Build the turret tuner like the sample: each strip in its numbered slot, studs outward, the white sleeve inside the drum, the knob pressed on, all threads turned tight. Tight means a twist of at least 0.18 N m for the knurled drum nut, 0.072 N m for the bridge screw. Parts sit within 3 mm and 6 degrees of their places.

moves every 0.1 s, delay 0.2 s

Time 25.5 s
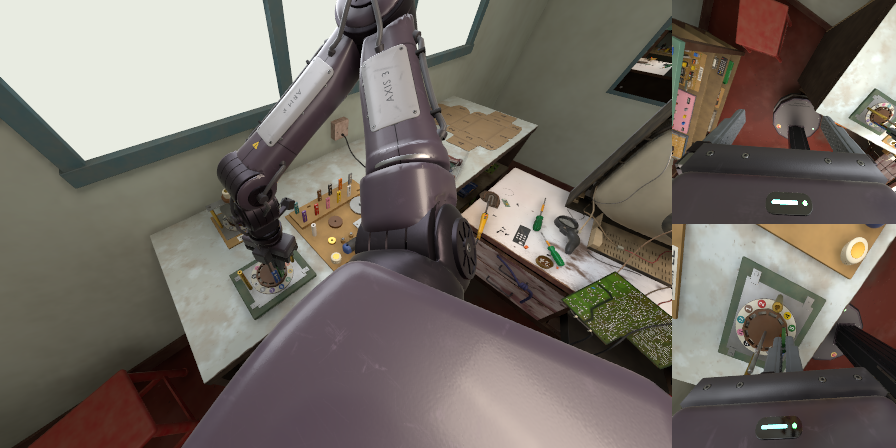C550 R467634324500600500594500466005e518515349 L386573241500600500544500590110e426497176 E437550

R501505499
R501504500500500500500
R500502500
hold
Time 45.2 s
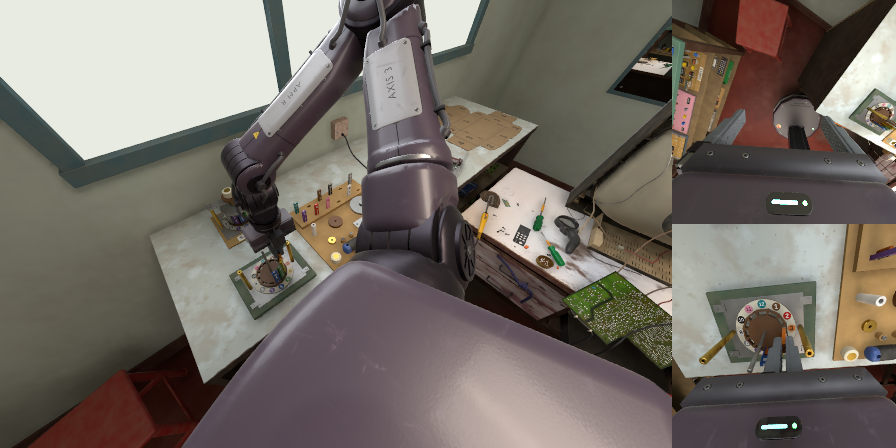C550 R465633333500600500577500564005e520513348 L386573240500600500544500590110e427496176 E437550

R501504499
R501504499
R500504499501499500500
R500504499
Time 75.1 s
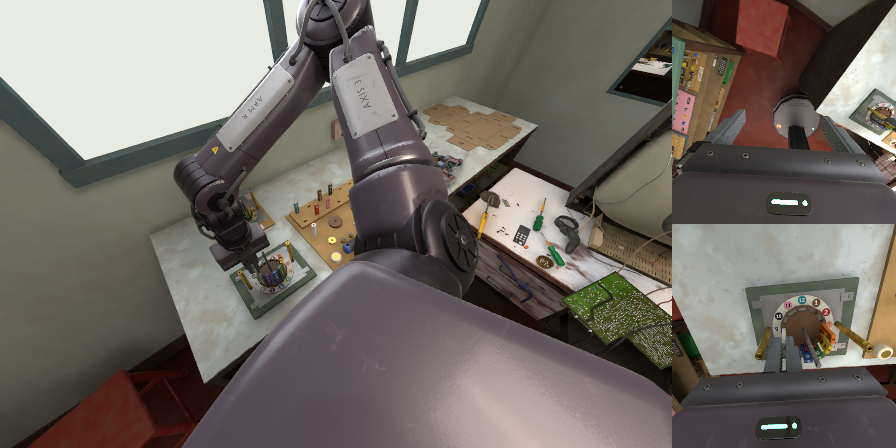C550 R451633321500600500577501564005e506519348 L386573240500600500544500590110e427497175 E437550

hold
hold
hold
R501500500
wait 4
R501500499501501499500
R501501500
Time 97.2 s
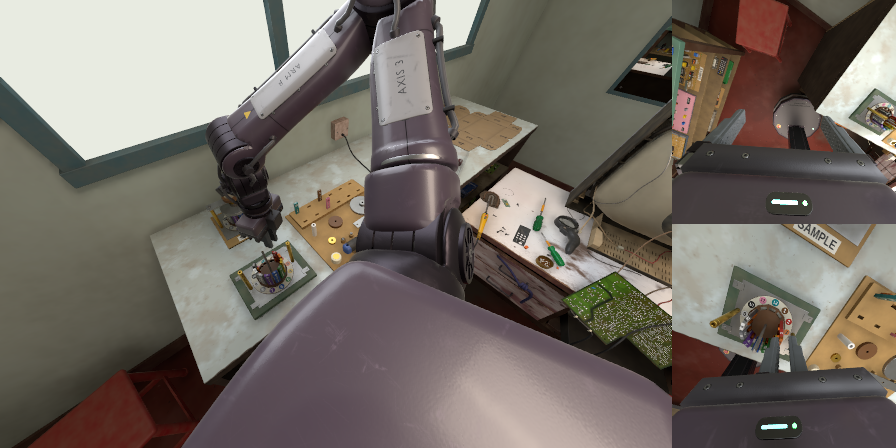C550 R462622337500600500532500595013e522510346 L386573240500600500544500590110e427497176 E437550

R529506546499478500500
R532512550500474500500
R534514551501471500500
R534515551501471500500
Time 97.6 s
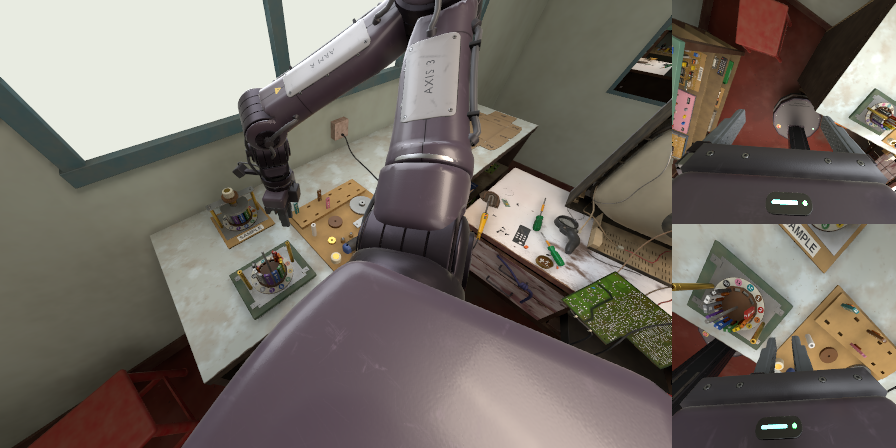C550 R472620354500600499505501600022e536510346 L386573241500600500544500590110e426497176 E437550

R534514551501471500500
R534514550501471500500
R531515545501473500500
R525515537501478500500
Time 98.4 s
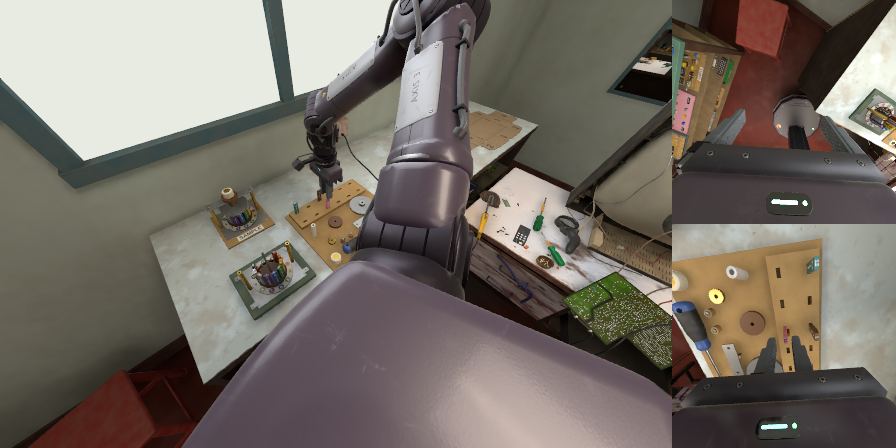C550 R496633392500600499438501578022e537514347 L386573240500600500544500590110e426497175 E437550

R501499498
hold
hold
R500501498
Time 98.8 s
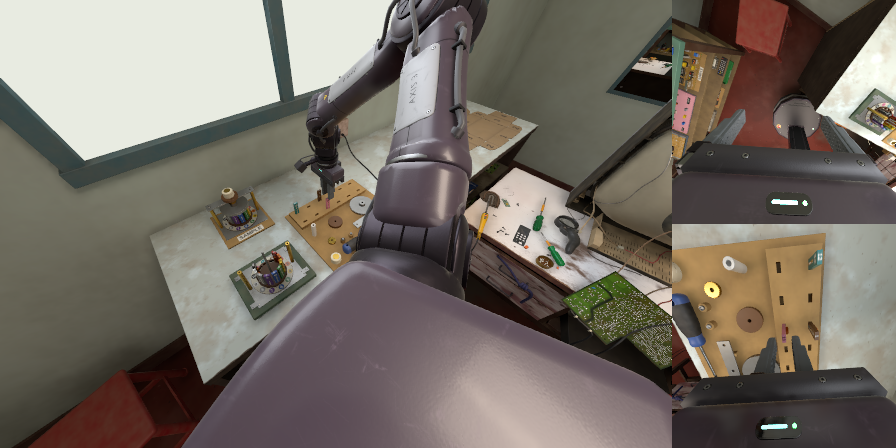C550 R497634393500600500436500577022e537515348 L386573240500600500544500590110e426497175 E437550

R499504498
R499507498
R499509497
R500509497
R500506498
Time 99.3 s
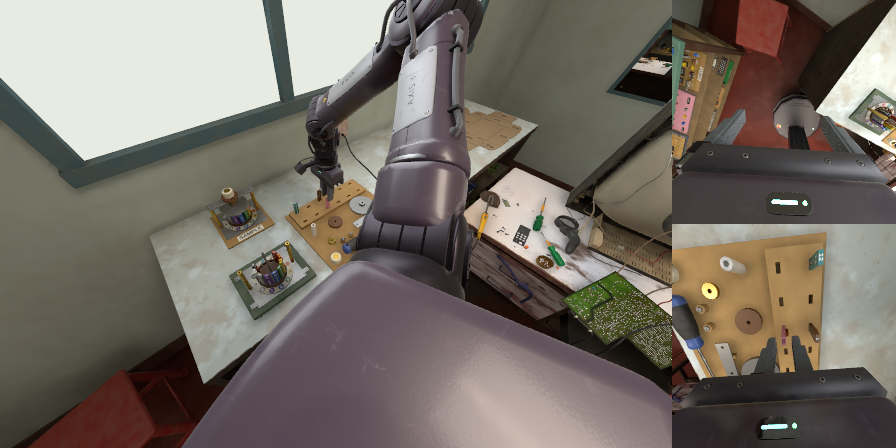C550 R496636392500600500436500577022e537516349 L386573240500600500544500590110e426497175 E437550

R500502499
R500500498500500500478
hold
hold
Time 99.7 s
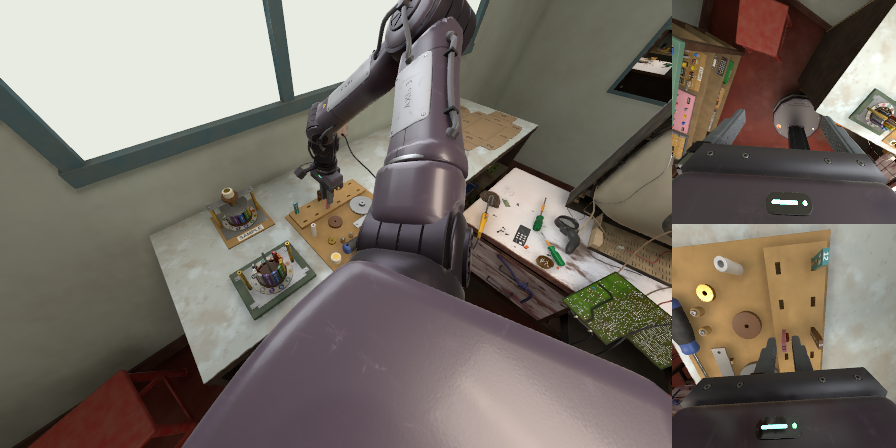C550 R496640392500600500436500577022e536518350 L386573240500600500544500590110e426497175 E437550

hold
hold
hold
R501498499
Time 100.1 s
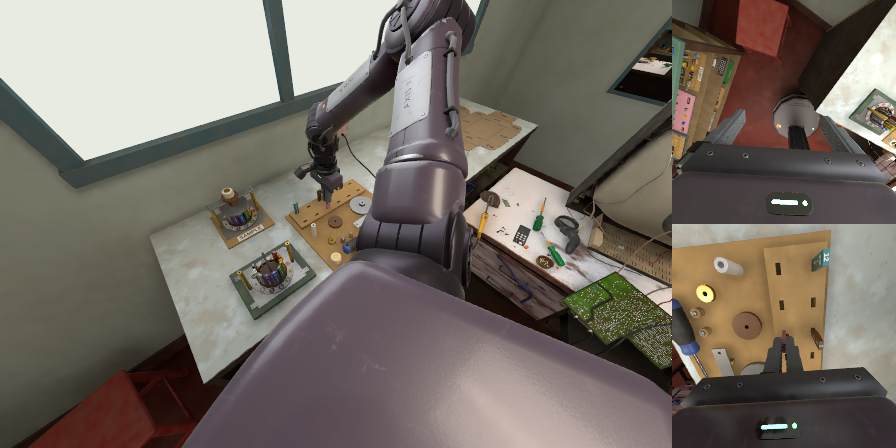C550 R496640392500600500436501577005e536518350 L386573240500600500544500590110e426497175 E437550

R501496499
R501493499
R500486497501501500500
R498478495501504500500
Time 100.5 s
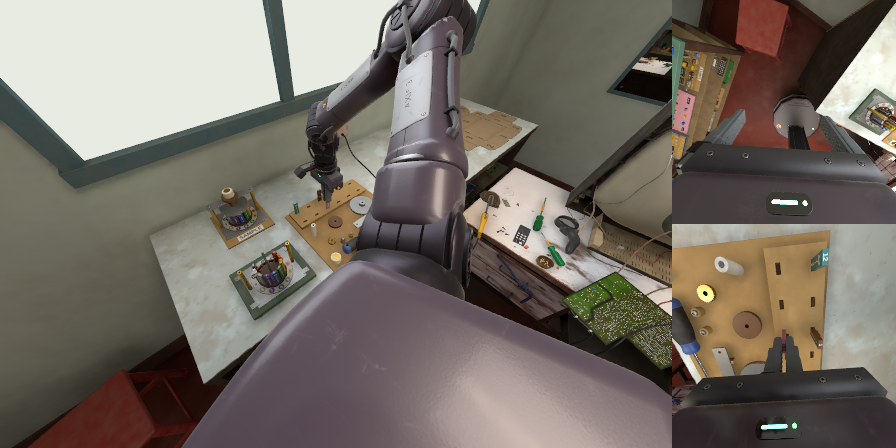C550 R496639392500600500436500577005e536518350 L386573240500600500544500590110e426497175 E437550

R493474488500513500500
R488474481499522500500
R481479472500531500500
R476485466500539500500
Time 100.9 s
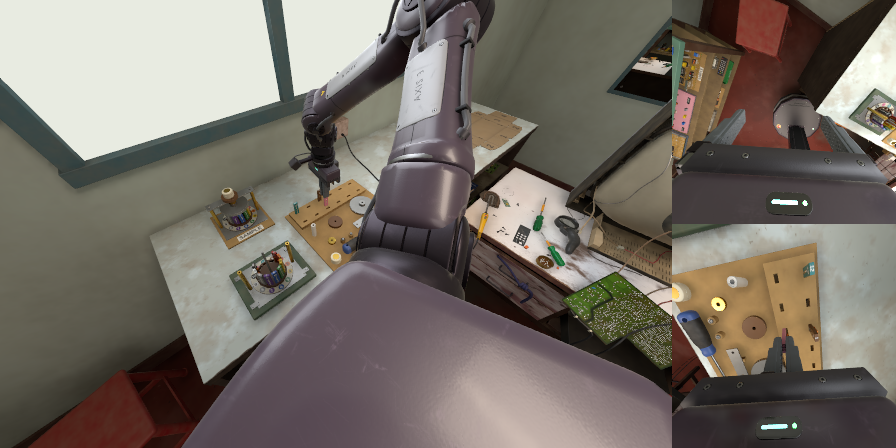C550 R495631390500600500443500582005e538513347 L386573240500600500544500590110e426497175 E437550

R474488464499543500500
R473489463499544500500
R473489462500545500500
R474489463500545500500
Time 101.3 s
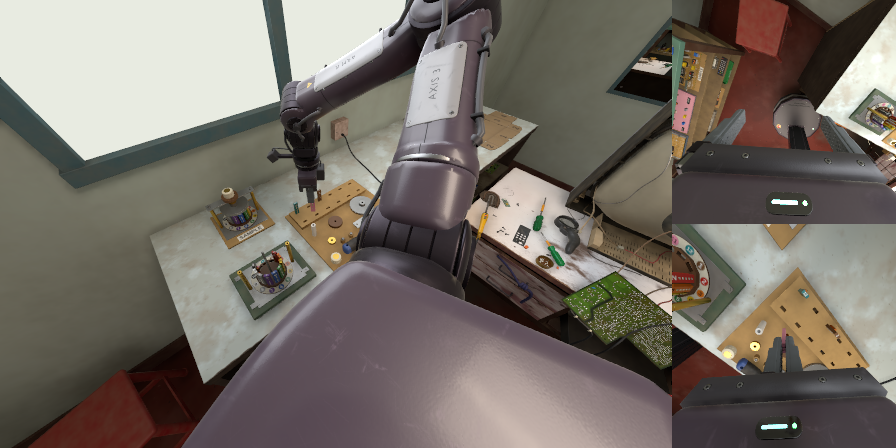C550 R483624375500600500503500600005e542514346 L386573240500600500544500590110e426497175 E437550

R474489463500545500500
R474489462499545500500
R473490462499544500500
R473490463500544500500
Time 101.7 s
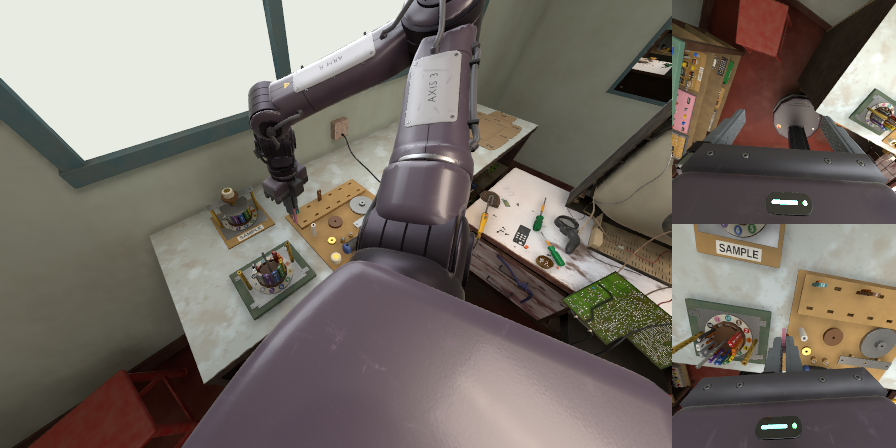C550 R471619359500600500565500576005e540517349 L386573240500600500544500590110e426497175 E437550

R473489463500545500500
R474489463500545500500
R476493465499542500500
R479499469499537501500
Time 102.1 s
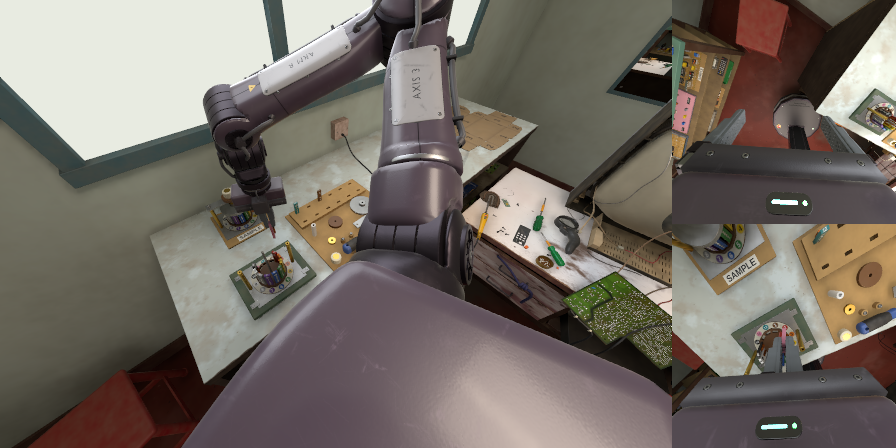C550 R461615345500600500596500527005e529515349 L386573240500600500544500590110e426497176 E437550

R484510477500528501500
R489521485500518500500
R495529493500509500500
R499532498
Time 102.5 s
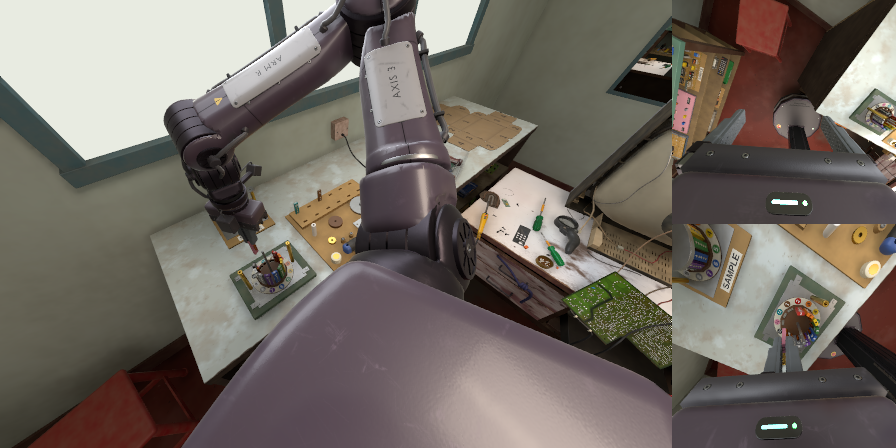C550 R451617331500600500596500471005e518514348 L386573241500600500544500590110e427497176 E437550

R501528500500501501500
R502520500
R501511499
R501505499
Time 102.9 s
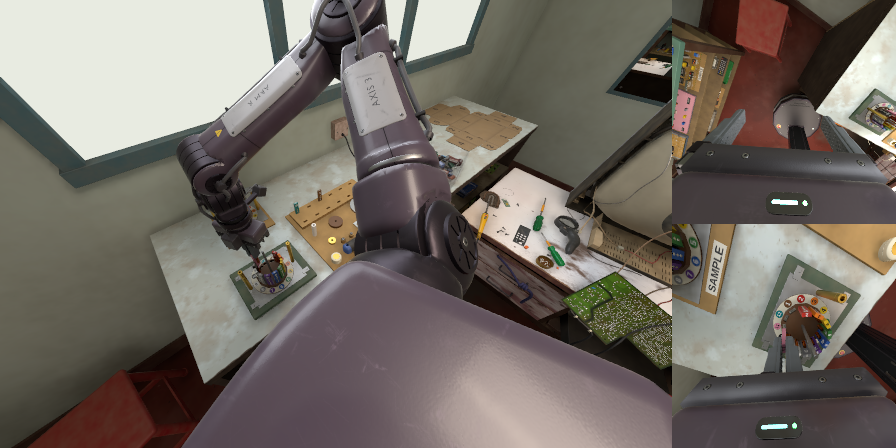C550 R450630330500600500594500465005e510518349 L386573240500600500544500590110e427497175 E437550

R501502499
hold
hold
hold
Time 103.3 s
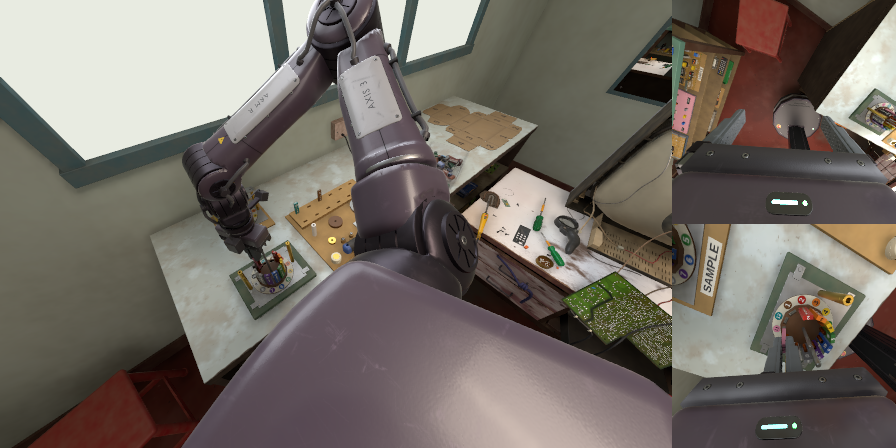C550 R450633330500600500594500465005e509520350 L386573240500600500544500590110e427497175 E437550

hold
R501500500501500499500
R501502500
R500503499
R500504499
R501504499
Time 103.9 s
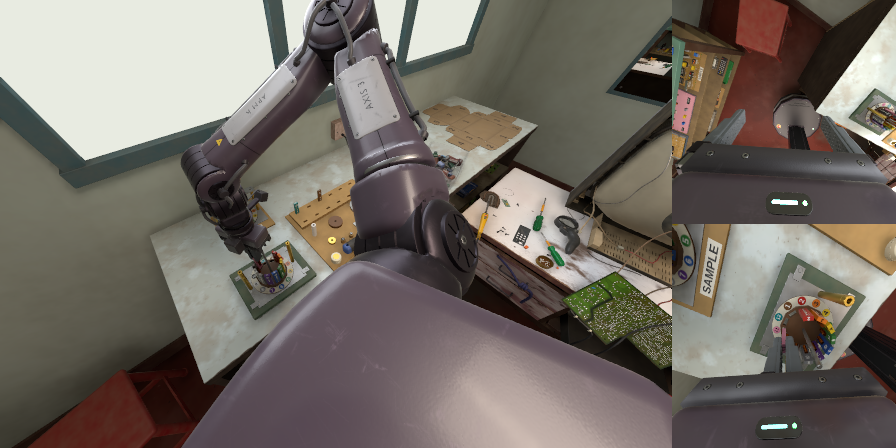C550 R450633330501600501594500465005e508520349 L386573240500600500544500590110e427497176 E437550

R501504499
R501504499
R501503499
hold
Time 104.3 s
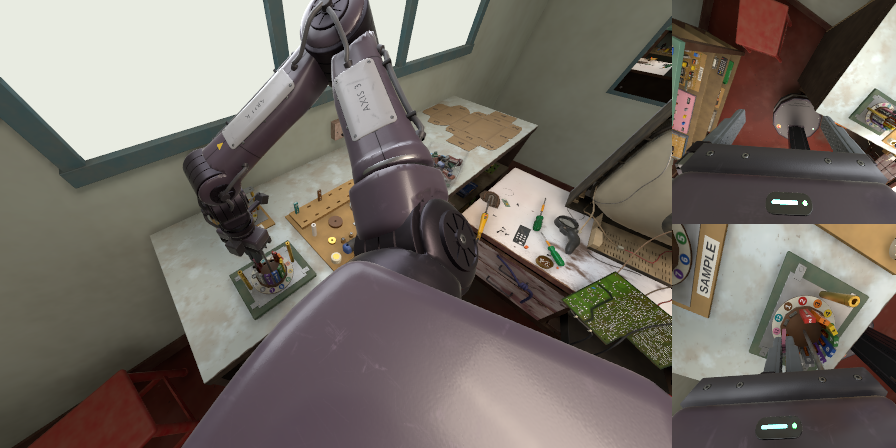C550 R450635330501600501594500465005e507520350 L386573240500600500544500590110e427497176 E437550

R501500499
hold
hold
R501499500500499500510
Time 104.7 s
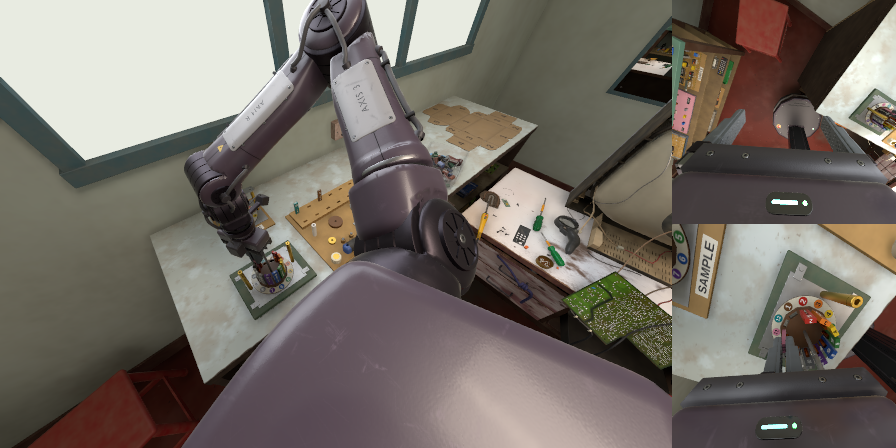C550 R450636330500600501594500465005e506521350 L386573240500600500544500590110e427497176 E437550

R501499500500499500508
hold
hold
hold
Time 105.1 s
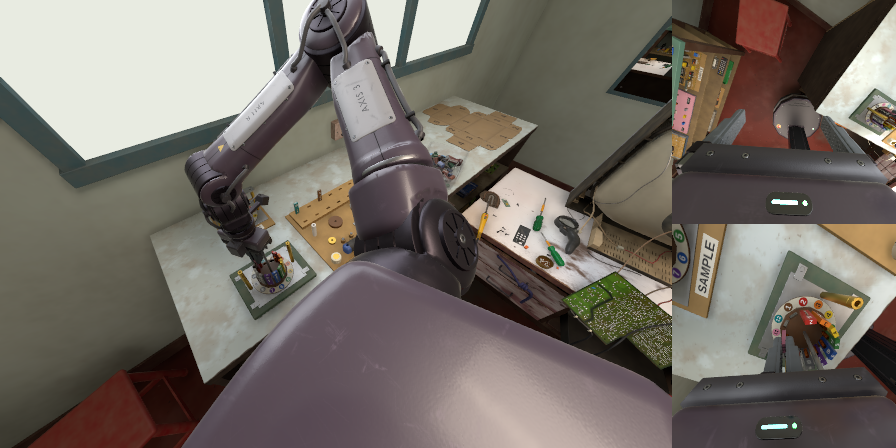C550 R450636330501600501594500466005e506521350 L386573240500600500544500590110e427497176 E437550

hold
hold
R500496499
R500490499
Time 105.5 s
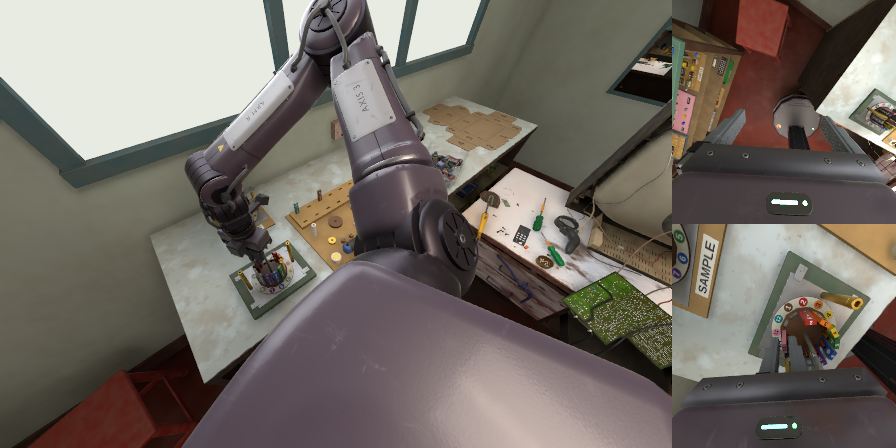C550 R450636330501600501594500466013e507521350 L386573240500600500544500590110e427497175 E437550

R501478499
R502465499
R504460504500501500500
R508462512500503500509
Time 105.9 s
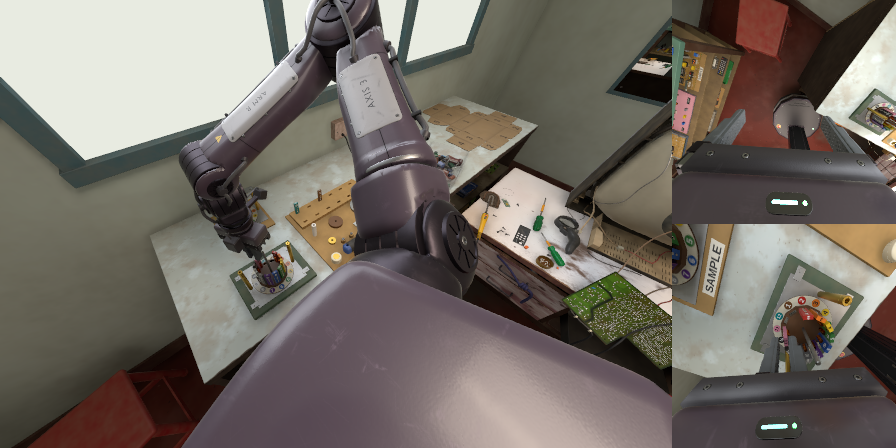C550 R450630330500600501594500466013e509519349 L386573240500600500544500590110e427497175 E437550

R515475526499505500500
R522492539499507500500e533511509
R527505549500509500500
R530511553500511500500
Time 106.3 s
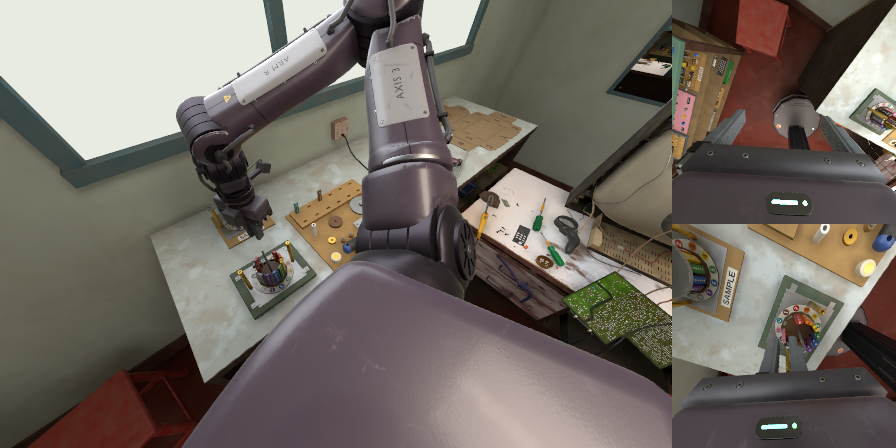C550 R454617337500600500593500462013e520514349 L386573241500600500544500590110e427497176 E437550

R531513554500512500500
R531513554501512500500
R531512554501512500500
R531512554501512500500
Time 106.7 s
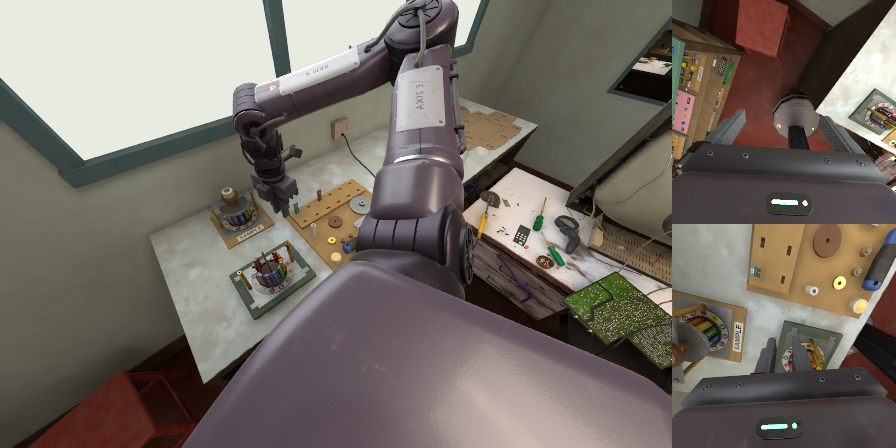C550 R467621362500600499584500446022e535523353 L386573240500600500544500590110e426497175 E437550

R531513554501512499500
R530513554501512499500
R527513548501511500500
R523513539502509500500
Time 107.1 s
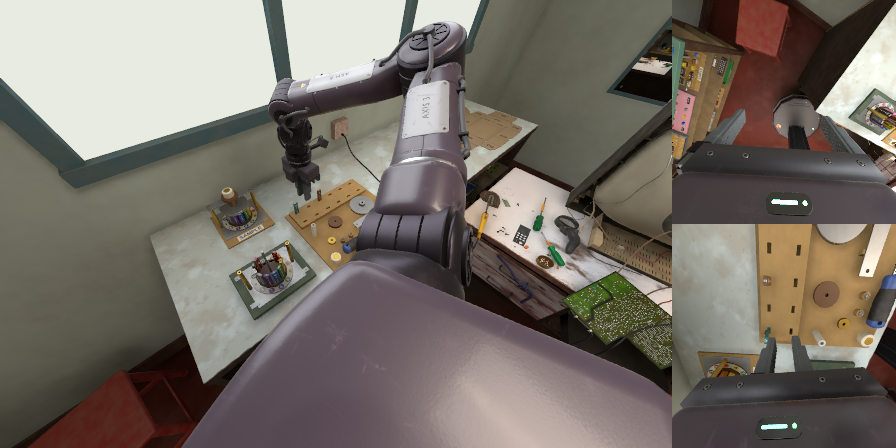C550 R480627386500600499573499432022e542530354 L386573240500600500544500590110e426497175 E437550

R516511526502506500500
R508508513501503500500
R503504504
hold
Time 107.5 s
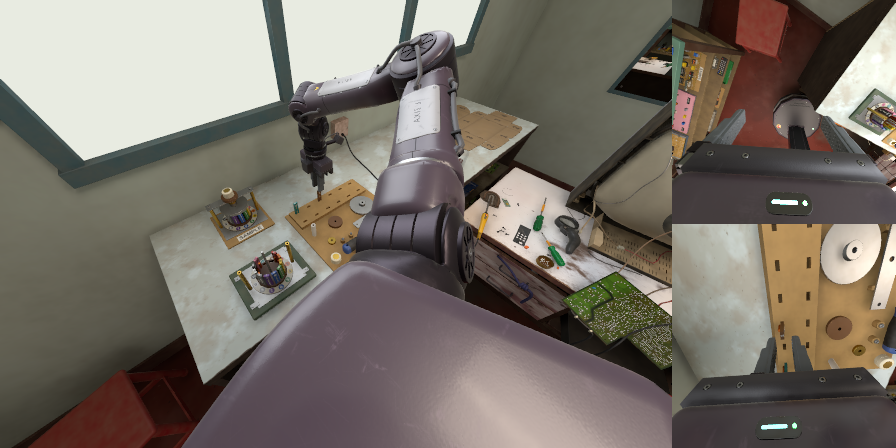C550 R488633401500600500565500424022e540533355 L386573240500600500544500590110e426497175 E437550

hold
hold
R501499498500501500500
hold
hold
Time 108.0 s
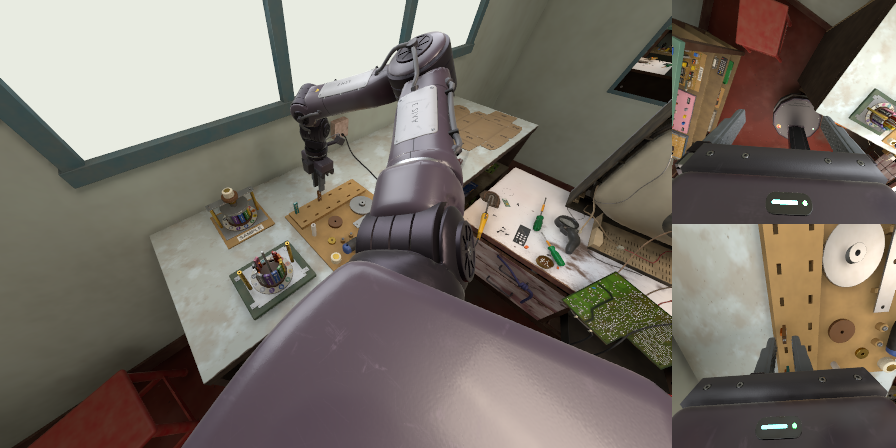C550 R489634402500600500564500423022e540533355 L386573240500600500544500590110e426497175 E437550

R501501499
R501504499
R501508499
R502510499
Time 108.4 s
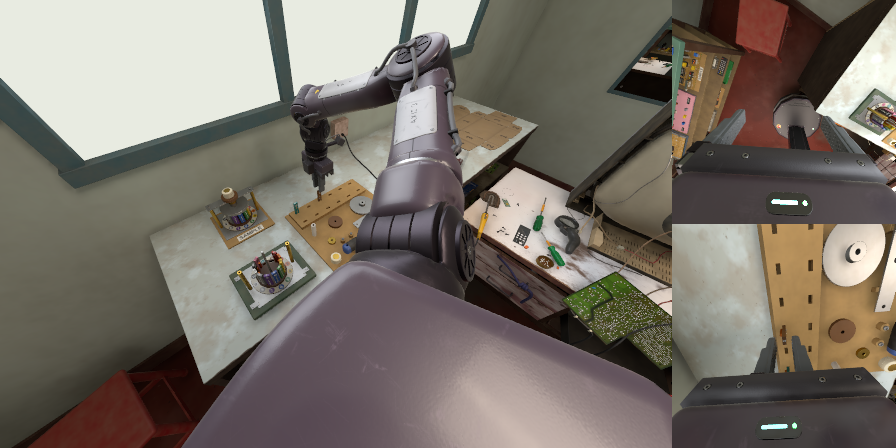C550 R489635402500600500564500423022e539533355 L386573240500600500544500590110e426497175 E437550

R502508499
R501505498
hold
R501500498501499500478
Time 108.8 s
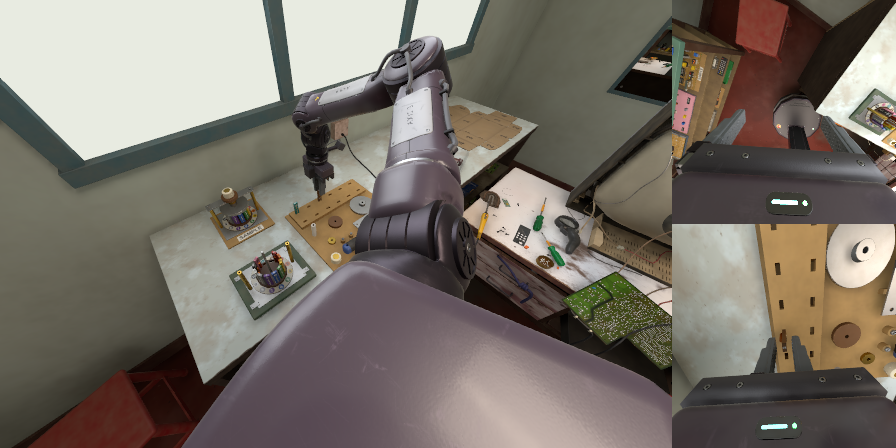C550 R489639402500600500564500423022e538534356 L386573240500600500544500590110e426497175 E437550

hold
R501499499500500500500
hold
hold
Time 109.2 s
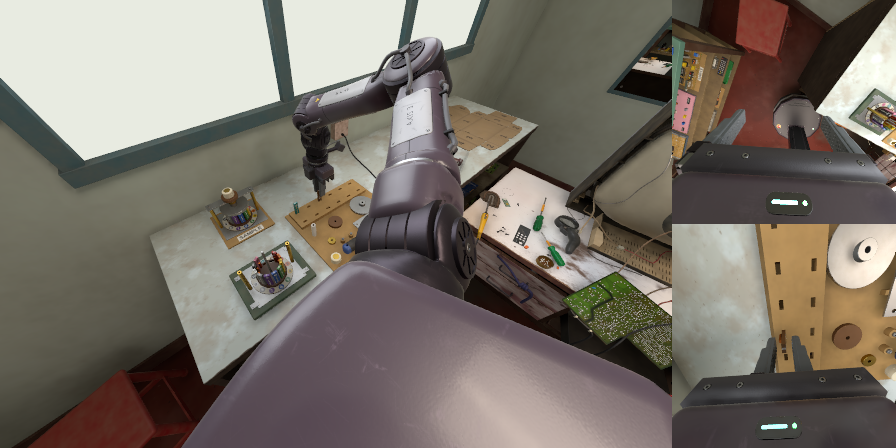C550 R489640402500600500565500424022e538535356 L386573240500600500544500590110e426497175 E437550

R501498498
hold
hold
hold
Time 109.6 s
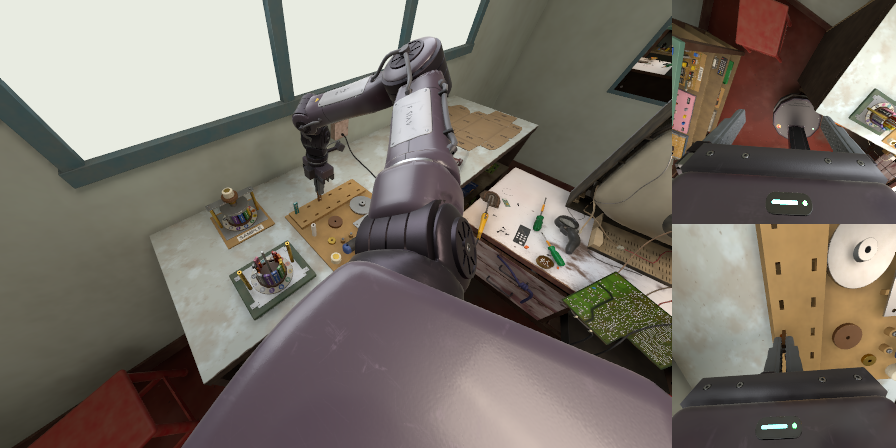C550 R489640402500600500564500423005e538535356 L386573240500600500544500590110e426497175 E437550

R501496499
R501492498
R500484497500498500500
R499477494500495500500
R495474486500487500500
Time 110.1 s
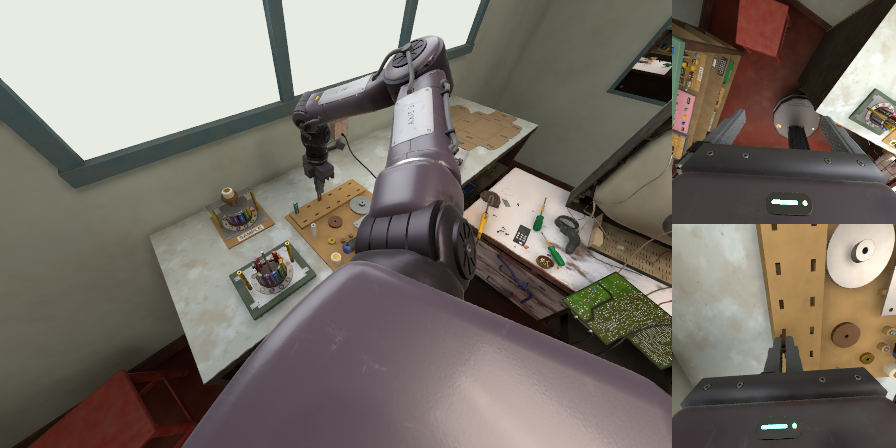C550 R489638402500600500565500424005e539534356 L386573240500600500544500590110e426497175 E437550

R491474478500478500500
R486479469500468500500
R483485463500460500500e500488496
R482488460500457500500
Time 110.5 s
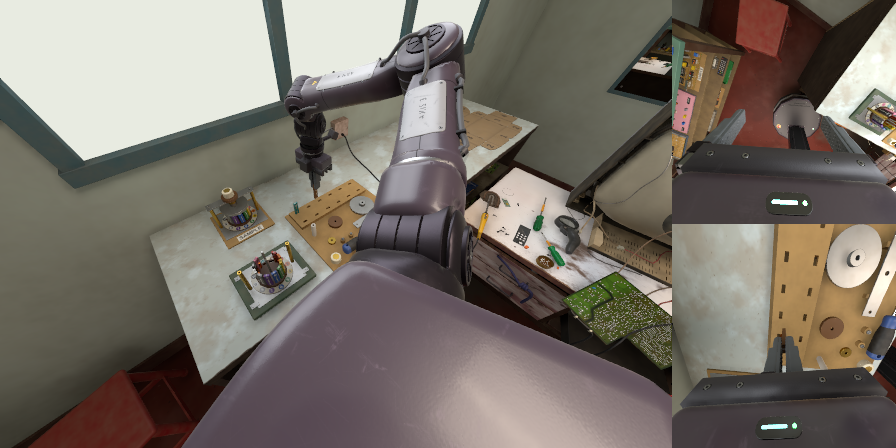C550 R486627395500600500582500443005e542530354 L386573240500600500544500590110e426497175 E437550

R482488460500456500500
R482489459500456500500
R481489459499456500500
R481489459499456500500
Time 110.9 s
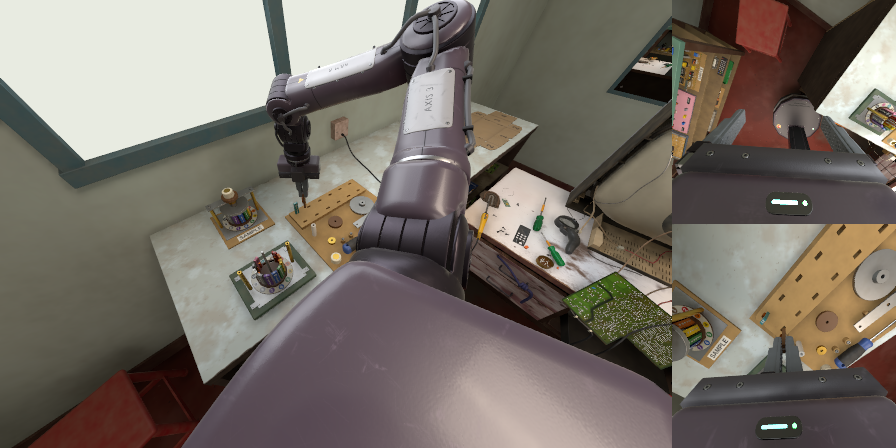C550 R478623379500600500600500505005e542524352 L386573240500600500544500590110e426497175 E437550

R482489460500456500500
R481489460500456501500
R481489459499456501500
R482489459499457500500
